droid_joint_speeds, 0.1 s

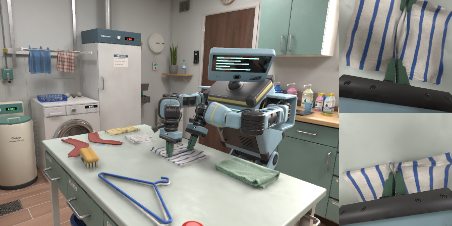R joints 123 4 -91 61 -90 89 -124, 610 -7 874, 4 0 -100, 0 -100 0, 4. L joints 120 12 -91 114 62 -96 100, 466 -10 877, 45 1 -89, 0 -100 -1, 4. Torso joints 341. Base. Camera 1337 835 1300, -64 -74 -20, -76 65 3

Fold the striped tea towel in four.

[0.08, 0.02, 0.04, 0.05, 0.04, 0.08, 0.03, 0.98, 0.06, -0.01, 0.08, 0.03, 0.08, -0.07, 0.00, 0.97, 0.001, 0.000, 0.000, 0.00]
